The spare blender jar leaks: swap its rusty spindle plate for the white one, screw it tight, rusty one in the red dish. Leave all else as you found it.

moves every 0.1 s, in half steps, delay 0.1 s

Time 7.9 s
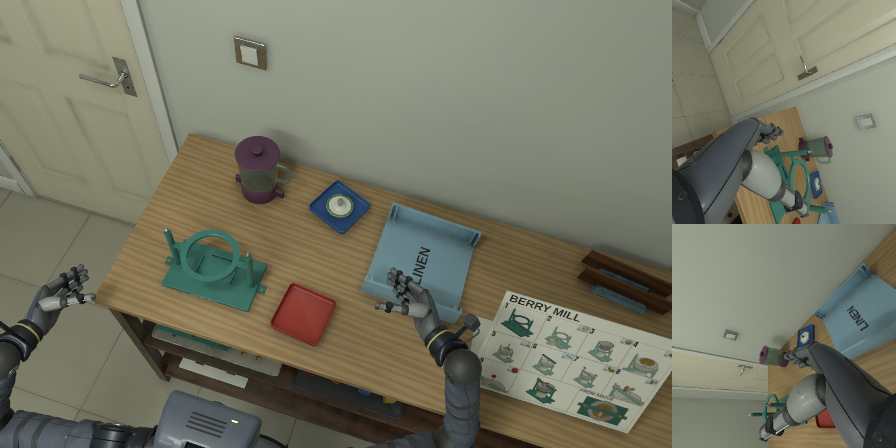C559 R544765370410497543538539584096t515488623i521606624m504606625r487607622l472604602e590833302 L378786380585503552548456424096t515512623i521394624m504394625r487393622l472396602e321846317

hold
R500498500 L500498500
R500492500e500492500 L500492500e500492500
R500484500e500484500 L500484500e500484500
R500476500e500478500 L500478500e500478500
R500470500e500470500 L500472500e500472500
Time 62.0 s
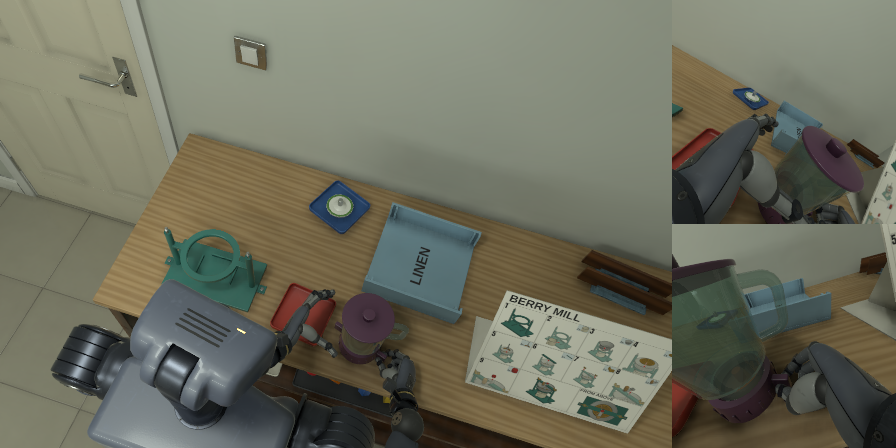C559 R551844356448565555572500569000t515542621i516562623m506545562r490543556l478542551e530805238 L522813369594534504504500400096t515526615i521382617m504381618r488380614l471384593e403821337

L542510499t500496502i500504502m500504502r500504502l500504503e540502500
L534506500t500498501i500502501e534500500
L530502502t500495502i500508503m500505501e532498501
L528502501t500505497i500500501m499500500e530498501
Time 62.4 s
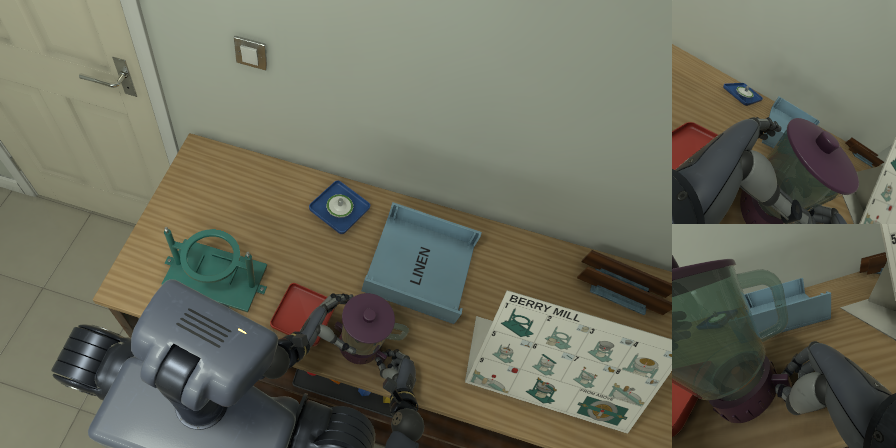C559 R551844356448565555572500569000t515543621i516562623m506545562r490543556l478542551e530805238 L531815369594534504504500400096t515520618i521387620m504386621r488386617l472391599e411821337

L525502501t500499500i500499500m500499500e525500501
Rt509535477i515447457 L515502499t500481505i500508502m500504501e515500499
Lt501463507i499519504m500511502e504500500
L498500501t501465506i499518504r500506504l499503502
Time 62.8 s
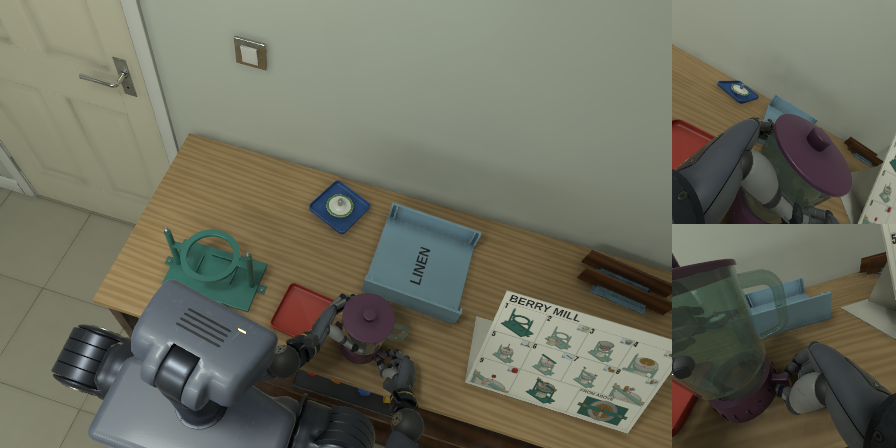C559 R551844356448565555572499569000t515542621i516562623m506545562r490543556l478542551e530805238 L536815369594534503503500400096t516515620i521392622m504390622r488386617l472392600e414821337

Lt500468504i499519504m500507501
Lt501449500i499530505m500512501r500505503
L499500503500498500500t502446498i500532504m500513501
L500500500500492500500t501444497i500536505m500516502r500503501l500499500
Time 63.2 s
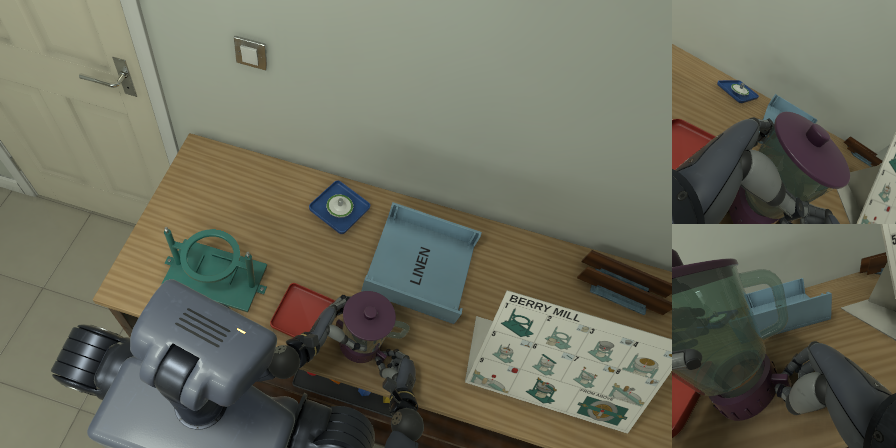C559 R551844356448565555572499569000t516542621i516562623m506545562r490543556l478542551e530805238 L536815369594534503503500400096t516512622i521391621m504393623r488392621l472397603e414821337

L500500500500488500500t501443496
L499500498502486499500i499537505
L499498498502486499500
L500490500
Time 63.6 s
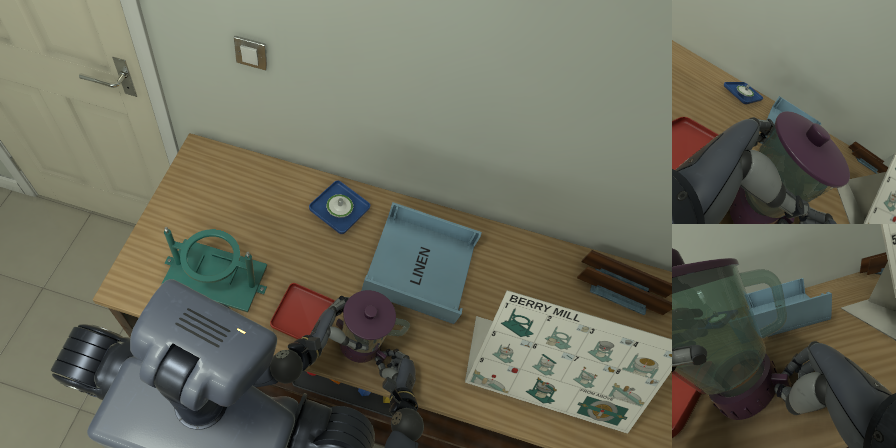C559 R551844356448565555572499569000t516542622i516562623m506545562r490543556l478542551e530805239 L535815369594534511512500401096t516511622i521391622m504392623r488394622l472396602e417821331

L501482502t500444496i500538505m501517502r500509502e508498503
Rt507536477 L500472500e505496522
L499466498501500497500e504496534
L497466499502500495500e504496525
